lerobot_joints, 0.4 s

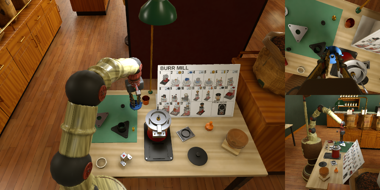R joints 46 11 23 90 0 55 -37, 427 -414 217, 0 -1 -100, -16 -99 1, 20. Torso joints 144. Base. Camera -230 -119 1084, 59 -31 -75, -47 -88 -1
{"j1.pos": 46.3, "j2.pos": 10.9, "j3.pos": 23.4, "j4.pos": 90.1, "j5.pos": 0.0, "j6.pos": 54.9, "j7.pos": -36.9, "grip.pos": 15, "t1.pos": 144.1, "forward.pos": 0.0, "left.pos": 0.0, "turn_left.pos": 0.0}

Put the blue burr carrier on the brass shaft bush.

{"j1.pos": 55.4, "j2.pos": 7.9, "j3.pos": 21.5, "j4.pos": 90.5, "j5.pos": -0.4, "j6.pos": 59.7, "j7.pos": -52.6, "grip.pos": 7, "t1.pos": 144.1, "forward.pos": 0.0, "left.pos": 0.0, "turn_left.pos": 0.0}
